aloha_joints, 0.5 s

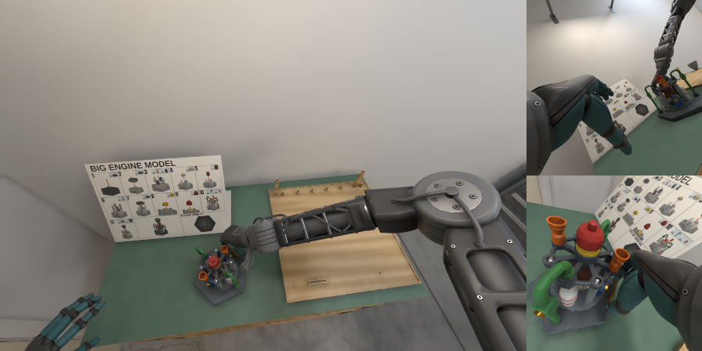R joints 92 20 -123 102 54 -26 64, 455 65 54, -14 12 -98, 68 73 -1, 31, tips 15 14 124, 15 76 125, 6 45 64, -10 42 56. L joints 93 131 -137 126 12 40 38, 299 376 149, 64 -42 -64, -55 34 -76, 96, tips 15 12 123, 21 -106 124, 4 -106 125, -13 -107 122. Torso joints 503. Base. Camera 235 -9 722, 62 -8 -78, -12 -99 0
[1.617, 2.294, -2.396, 2.194, 0.205, 0.704, 0.657, 1.00, 0.015, 0.012, 0.123, 0.021, -0.106, 0.124, 0.004, -0.106, 0.125, -0.013, -0.107, 0.122, 1.613, 0.348, -2.151, 1.778, 0.935, -0.448, 1.118, 0.33, 0.015, 0.014, 0.124, 0.015, 0.076, 0.125, 0.006, 0.045, 0.064, -0.010, 0.042, 0.056, 0.503, 0.000, 0.000, 0.000]

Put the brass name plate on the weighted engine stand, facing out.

[1.617, 2.294, -2.395, 2.194, 0.205, 0.704, 0.658, 1.00, 0.015, 0.012, 0.123, 0.021, -0.106, 0.124, 0.004, -0.106, 0.125, -0.013, -0.107, 0.122, 1.589, 0.335, -2.152, 1.756, 0.922, -0.451, 1.117, 0.17, 0.015, 0.026, 0.123, 0.016, 0.065, 0.124, 0.006, 0.045, 0.063, -0.011, 0.043, 0.055, 0.503, 0.000, 0.000, 0.000]
